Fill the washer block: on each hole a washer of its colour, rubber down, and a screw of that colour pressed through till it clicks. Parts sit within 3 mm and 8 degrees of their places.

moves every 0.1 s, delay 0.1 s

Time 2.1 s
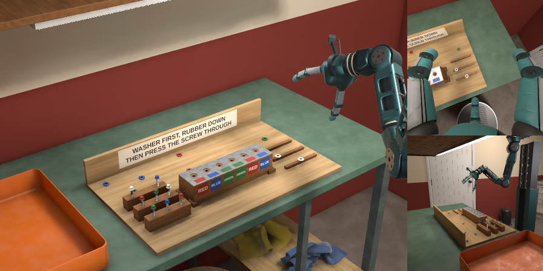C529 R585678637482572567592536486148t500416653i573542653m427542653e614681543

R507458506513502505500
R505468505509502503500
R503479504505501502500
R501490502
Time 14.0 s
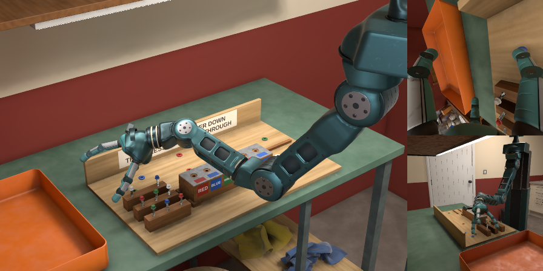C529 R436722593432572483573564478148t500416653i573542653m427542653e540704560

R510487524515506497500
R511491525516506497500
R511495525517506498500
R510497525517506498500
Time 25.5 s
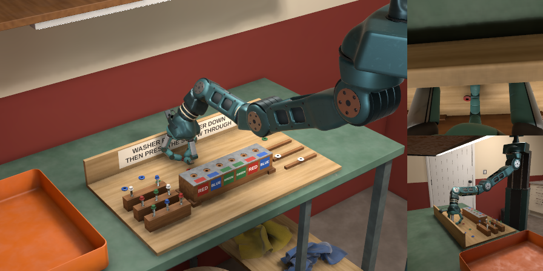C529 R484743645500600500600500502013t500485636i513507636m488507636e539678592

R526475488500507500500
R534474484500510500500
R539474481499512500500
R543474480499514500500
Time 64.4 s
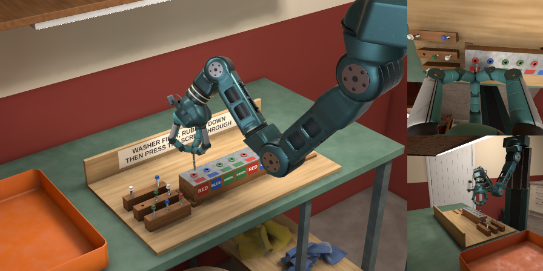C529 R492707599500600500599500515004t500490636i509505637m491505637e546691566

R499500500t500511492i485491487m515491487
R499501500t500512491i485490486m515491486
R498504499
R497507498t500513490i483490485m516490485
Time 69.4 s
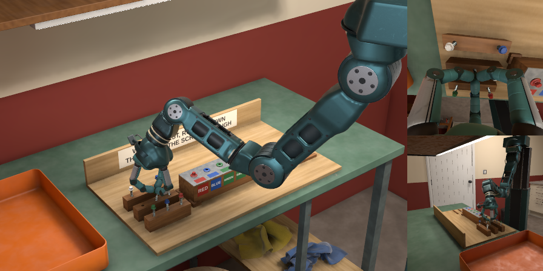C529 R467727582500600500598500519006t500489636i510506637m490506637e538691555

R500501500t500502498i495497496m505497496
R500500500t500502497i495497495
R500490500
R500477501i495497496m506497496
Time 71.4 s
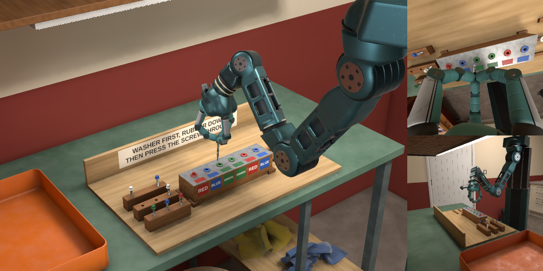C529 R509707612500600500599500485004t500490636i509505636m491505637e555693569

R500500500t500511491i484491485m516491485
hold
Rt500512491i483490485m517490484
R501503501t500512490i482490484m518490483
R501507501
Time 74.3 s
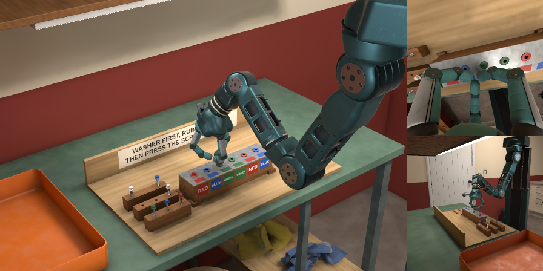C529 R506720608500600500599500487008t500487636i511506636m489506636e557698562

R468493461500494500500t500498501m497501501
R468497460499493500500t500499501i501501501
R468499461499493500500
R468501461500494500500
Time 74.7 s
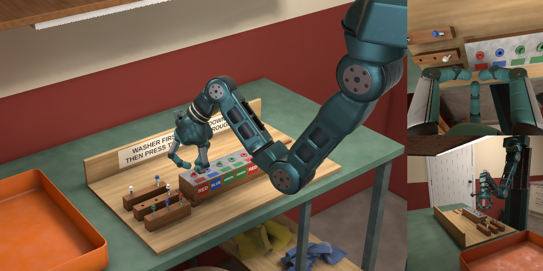C529 R491716590500600500600500497016t500484636i514508636m486508636e551697556

R469503462500494500500
R473504466500495501500
R477505472500497501500
R484506481500498501500
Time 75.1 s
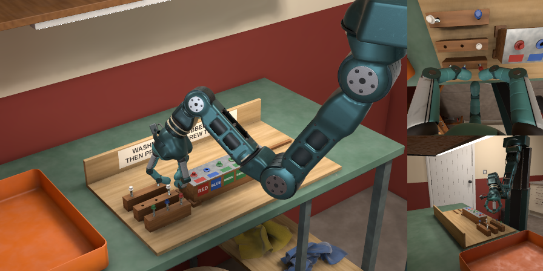C529 R478717575500600500600500505016t500484637i514508637m486508637e545696551

R491506488
R497504495499499500500
R499502499
hold
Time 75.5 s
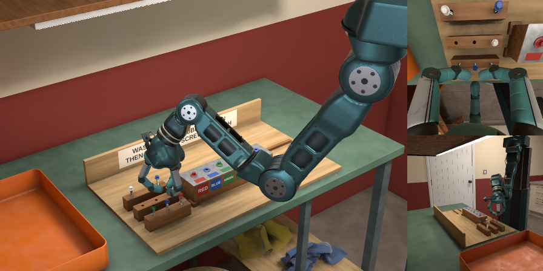C529 R474719570500600500600500506016t500484637i514508637m486508637e543696548

hold
R500509500
R500518501
R500519501
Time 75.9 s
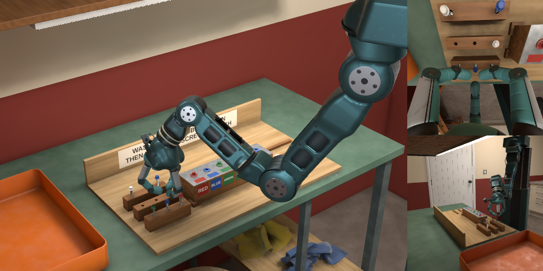C529 R474722570500600500600500506016t500484637i514508637m486508637e544696548

R499514500t500503500i497498500m502499500
R500508500t500505500i495497500m504497500
Rt500505500
R500501500t500505500i495497500m505497500
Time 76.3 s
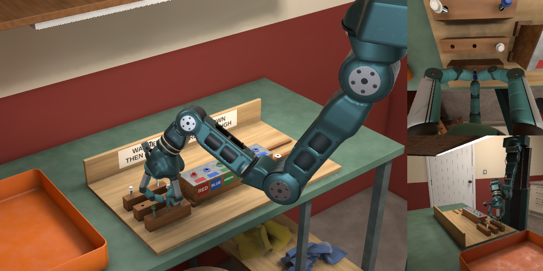C529 R474727571500600500600500506009t500487637i511506637m488507637e546697547

Rt500505500i495497500m505497500
Rt500502498i496498497m504498497
R500501500t500503497i495497495m505497495
R500500500
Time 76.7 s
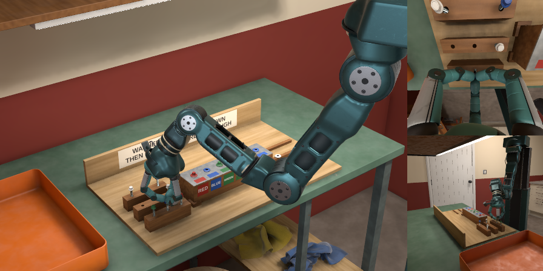C529 R474727571500600500600500506005t500490637i509505637m490506637e546697547

R500489500
R500475501t500503497i494497495m506497495
R502464503t500504497
R505460507500501500500i493496495m507496495
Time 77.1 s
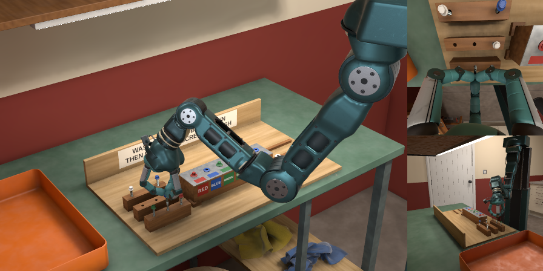C529 R474720571500600500600500507004t500490636i508505636m490506636e544696548

R512465517500502500500t500505497
R520473528500503500500t500505496i492495494m508495494
R527483537500503500500
R531491541500503499500t500506495i491495493m509495493
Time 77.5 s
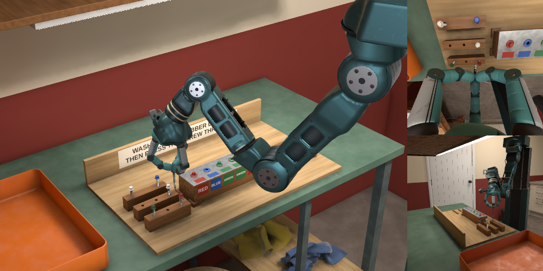C529 R480707579499600500600501503004t500490636i508505636m490506636e541693554

R532497543500503499500t500507495i490494492m510494492
R530501542500503500500
R527504538500502500500t500508494i489494491m511493491
R523505532500502499500
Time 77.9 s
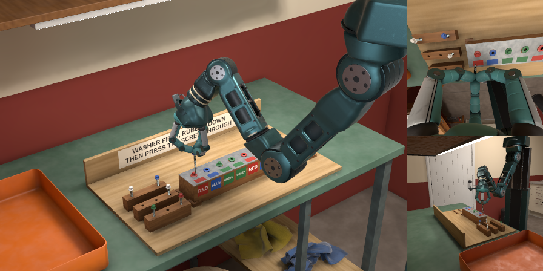C529 R494706597499600500600501499004t500490636i508505636m490506636e546693562

R517504523t500509493i488493490m512493490
R511503515i487493489m513492489
R505501507
Rt500510492i486492488m514492488
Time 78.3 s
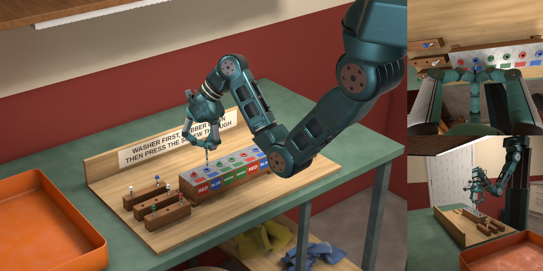C529 R500707605500600500600500498004t500490636i508505636m490506636e550693567

hold
Rt500511491i485491486m515491487
R500501500
R499504501t500512490i484490485m516490485
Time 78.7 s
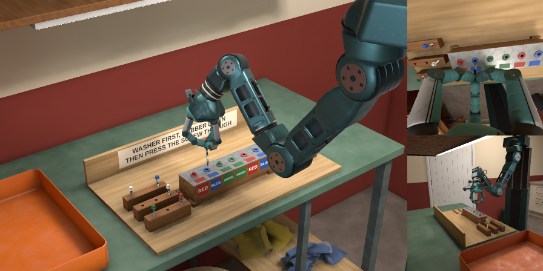C529 R501707606500600500600500498004t500490636i508505636m490506636e551692567

R497507502
R497509502t500513490i483490484m518490484
R499512501t500513489i482490483
R501516499t500514489m519489483
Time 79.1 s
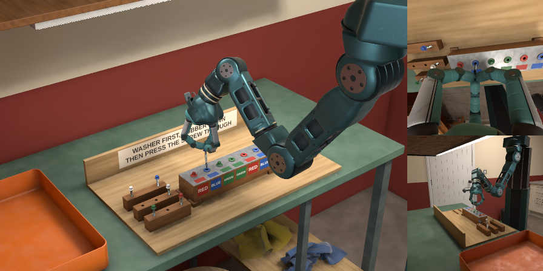C529 R500710606501600500600499498004t500490636i508505636m490506636e551693567

R502521499t500514488i481489482m519489482
R502523499
R502523499
R501520499
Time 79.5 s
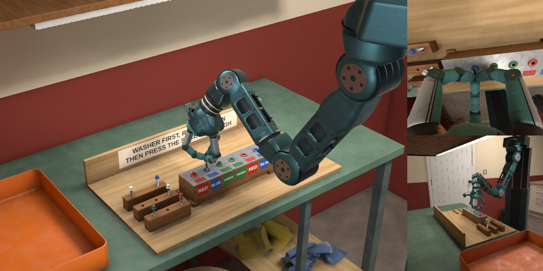C529 R500718606501600500600499498004t500490636i508505636m490506636e554695563

R501516499
R500512500
R500512500
R500513500
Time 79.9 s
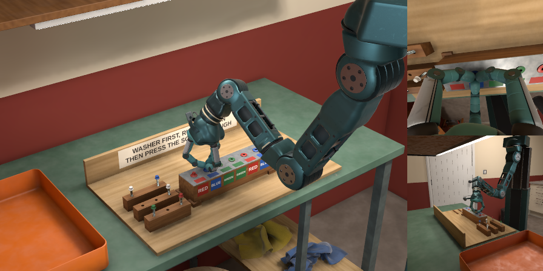C529 R500725606500600500600500498004t500490636i508505636m490506636e556697561

R500516500
hold
R500515500
hold
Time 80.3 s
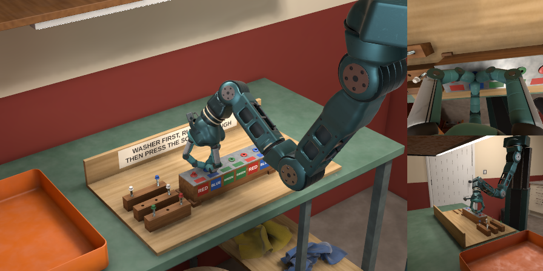C529 R500725606499600501600501498004t500490635i509505635m490506635e556697561

hold
R500507500
R500502500t500511493i485491488m515491489
R500500500t500504497i494497496m506497496
R500498499t500499500i500500499m500500499
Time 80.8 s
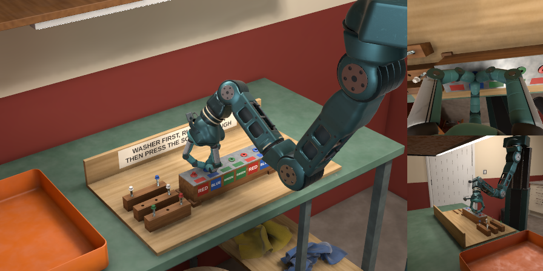C529 R500725606500600500600500498004t500490635i509505636m490506635e556697561

R497491495500499500500t500498499i501501499m499501499
R492484490500498500500t500497500i502501500m498501500
R483481479500495500500t500497500i503502500m497502500
R475483469500493500500t500496501i504503501m497502501
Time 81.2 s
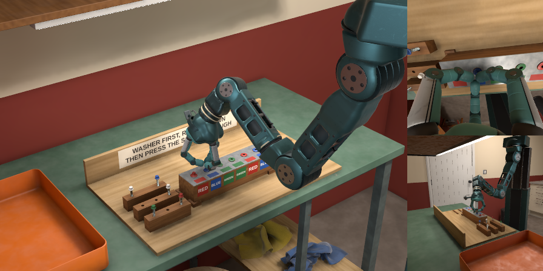C529 R500723605500600500600500499006t500489635i509505635m490506635e555697561

R470488463500491500500t500497501i504502501
R468493461500490500500m498501501
R468497461500490500500t500499501
R468499461499489500500
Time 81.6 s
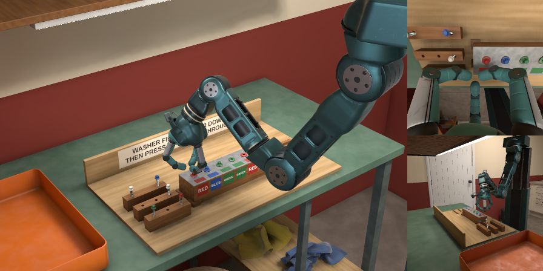C529 R489717592500600500600500510014t500484636i513508636m487508635e547695558

R469501461499490501500
R470503463500491501500
R473504467500493500500
R478505472500494500500
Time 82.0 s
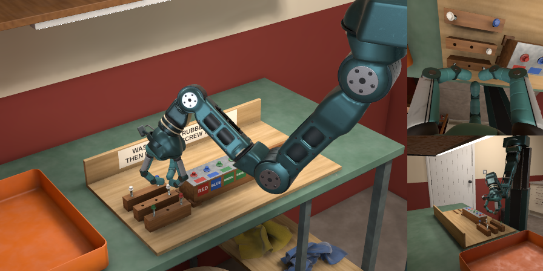C529 R474717574500600500597500526016t500484636i514508636m486508636e540693552

R485506481
R491506489500498501500
R496504495
hold
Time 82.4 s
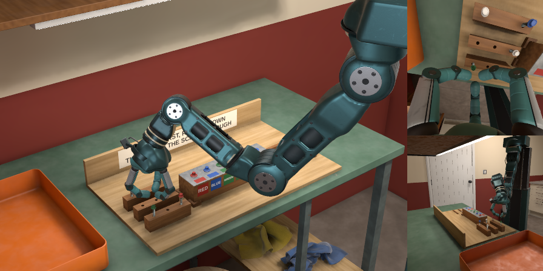C529 R466719565500600501595499531016t500484636i514508636m486508636e537692549

R500500500
hold
R500501501
R500509500
R500518500
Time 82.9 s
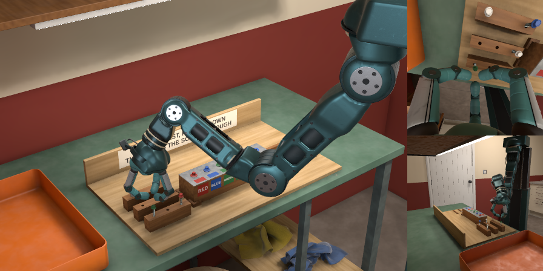C529 R466720565500600500595500532016t500484636i514508636m486508636e537692548

R500518500
R500514500t500503500i498499500m502499500
R500508500t500505500i496498500m504498500
Rt500505500
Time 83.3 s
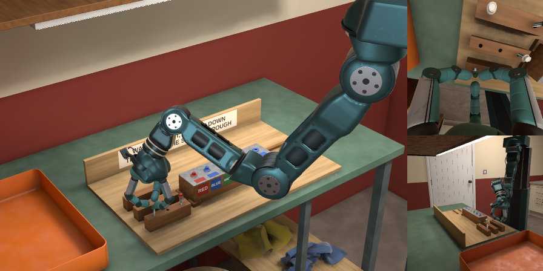C529 R466726565500600500595500532015t500484636i514508636m486508636e539694547

R500501500t500505500i496498500m504498500
Rt500504500i496498500m504498500
Rt500499500i496498500m500500501
Rt500503497i496498497m504498497
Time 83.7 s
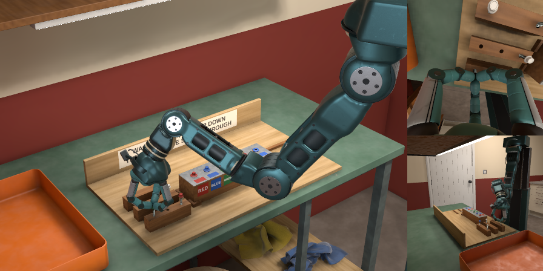C529 R466727565500600500595500532006t500490637i510506636m490506636e539694547

R500499500
R500489500
R500476500t500504498i496498497m505497497
R502464502500501500500i495497496m506497496
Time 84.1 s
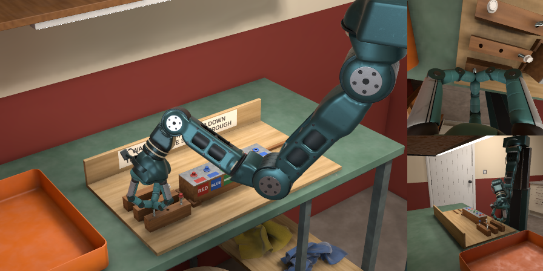C529 R466727564500600500595500532004t500490636i509505636m490506636e539694548

R505460505499503500500
R513465514499506500500t500505497i494496495m507496495
R522475524500508499500
R530485532500509499500t500506496i492496494m508495494
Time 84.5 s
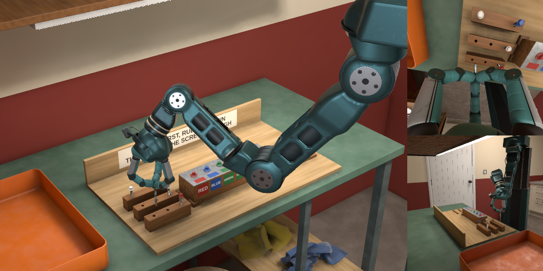C529 R467712566499600500596501529004t500491636i509505636m490506636e535691551

R534492536500511500500m509495493
R536498538500513500500t500507495i491495493m510494493
R536500538500513499500i490495492m510494492
R536500538500514499500t500508494i490494492m511494491
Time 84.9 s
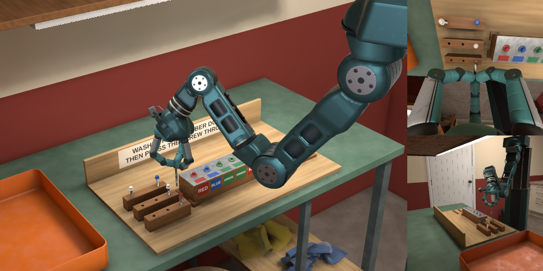C529 R482706581499600500599501512004t500491636i509505636m490506636e541693557

R536500538500514499500i489494491m512493491
R536501538500514500500
R536500538501513500500t500510493i488493490m513493489
R535500538501512499500
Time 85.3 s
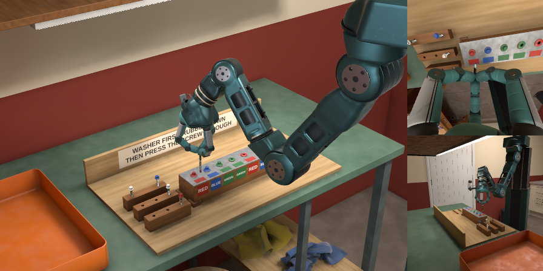C529 R498706597500600499600500492004t500491636i509505636m490506636e550694562

R534500537500511499500t500510492i487492489m514492488
R531501533500509499500
R526501528501506500500
R519502519501504500500
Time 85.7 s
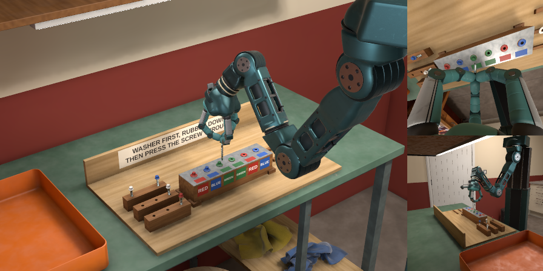C529 R513706612500600499597500476004t500491636i509505636m490506636e556694568

R512503512
R505503505500501499500
R501501502
hold
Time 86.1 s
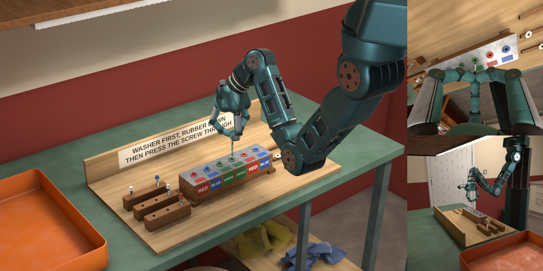C529 R519707618500600500596500472004t500491636i509505636m490506636e559694571

hold
R500503501
R499507502
R499510501
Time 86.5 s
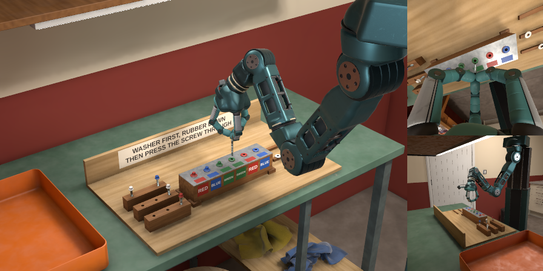C529 R519708619500600500596500472004t500491636i509505636m490506636e559694570

R499512500
R500516500
R501521499
R501523499
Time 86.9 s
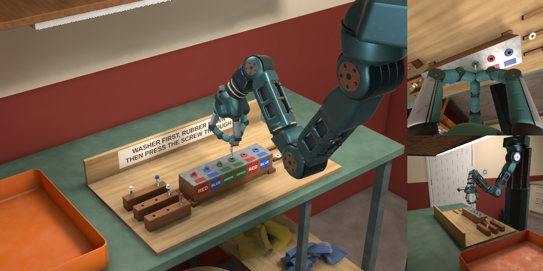C529 R518713619501600500596499472004t500491636i509505636m490506636e560695568

R500523499
R500519500
R500516500
R500513500
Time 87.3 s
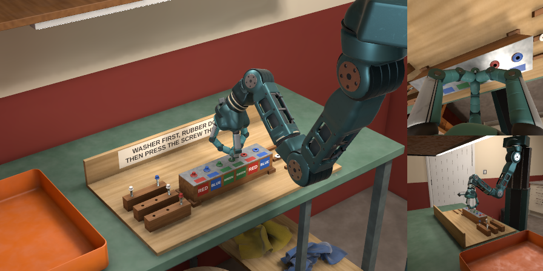C529 R518722619501600500596499472004t500491636i509505636m490506636e563698564

R500511500
R500513500t500512491i486492488m516491487
R500515500t500513490i484491486m517490485
R500515500t500514489i482490483m519489483
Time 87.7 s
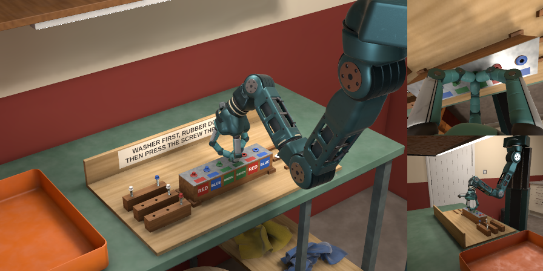C529 R518725619500600501596501472004t500491635i509505636m490506636e564699563

Rt500515489i481489483m520489483
hold
hold
R500507500
R500502500t500511492i485491488m516491488
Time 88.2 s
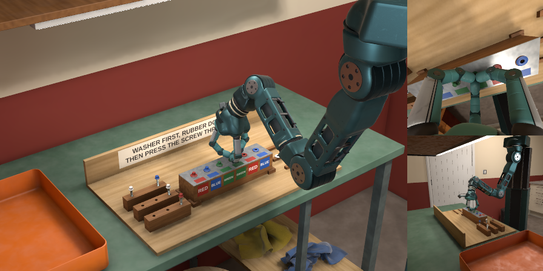C529 R518725619499600501596501472004t500491635i509505635m490506635e564699563

R500500500t500504497i494497496m506497496
R499498498t500499500i500500499m500500499
R493492491500498500500t500498500i501501500m499501500
R486486482500495500500t500497500i502501500m498501500
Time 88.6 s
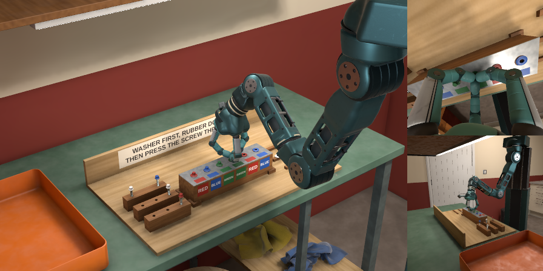C529 R518725619500600500596500472004t500491635i509505636m490506636e563699563

R475485470500492500500t500497500i501500499m497502500
R467487460500489500500t500496500i503501499m497502500
R464491455500486500500t500496501m498501501
R464494455499485500500i503501501
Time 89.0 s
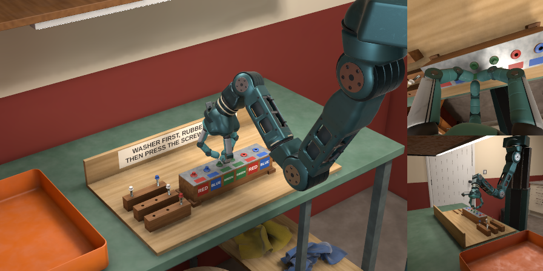C529 R511720610500600500598500480010t500487635i511506636m488507635e559698560

R464497455499485500500m499501501
R464498456499485501500
R467500460500487501500t500499500
R471502465500490500500
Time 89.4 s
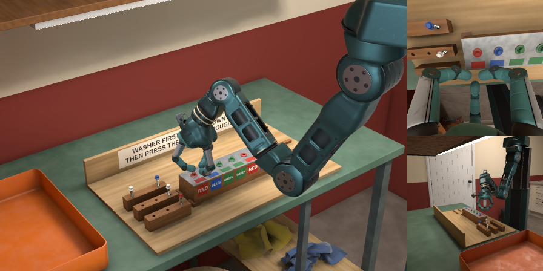C529 R493718589500600500600500504016t500484636i514508636m486508636e552698555

R479504474500494500500
R487505484499497501500
R495504493
hold
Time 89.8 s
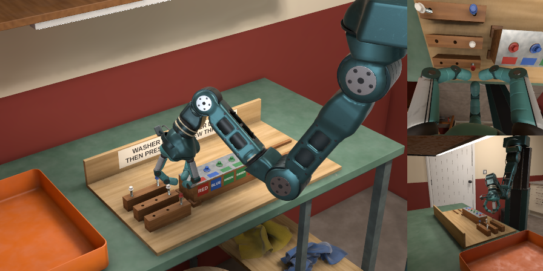C529 R484719578501600501599499514016t500483636i514508636m486508636e548697551

R500500500500500500500
R500500500
R500502500
R500510500
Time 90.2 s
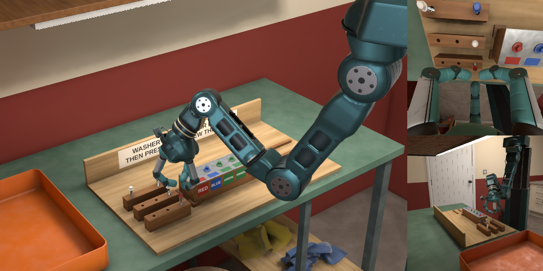C529 R483719577500600500599500515016t500483636i514508636m486508636e548698551

R500517501
R500518500
R500514500t500503500i498499500m502499500
R500508500t500505500i496498500m504497500
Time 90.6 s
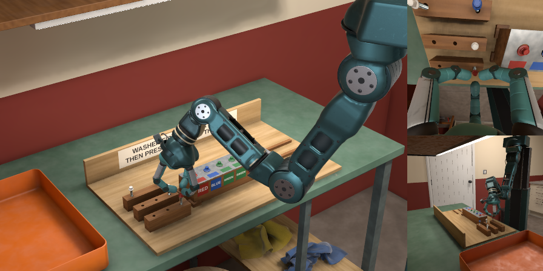C529 R483725577500600500599500515016t500483636i514508636m486508636e550699550

R500503500i496497500
Rt500504500i496497500m504497500
Rt500504500i496497500m504497500
Rt500504500i495497500m505497500
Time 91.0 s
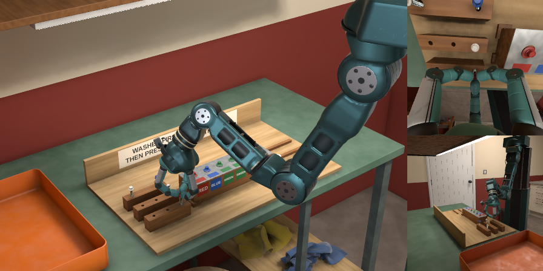C529 R483727577500600500599500515007t500488636i510506637m490506637e551699549

Rt500500499i499499499m501499499
R500499500t500502497i495497495m505497495
R500489500
R500477501t500503498
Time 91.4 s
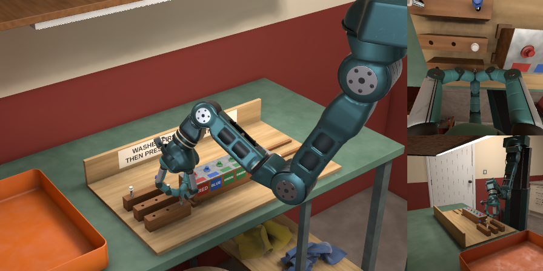C529 R483727577500600500599500515004t500490636i509505637m491505637e551699549

R501467502500501500500t500504498i495497496m505497496
R505465506500503500500i494497495m506496495
R514468515500505500500t500505497i493496495
R523474526500508500500i493496494m507496494
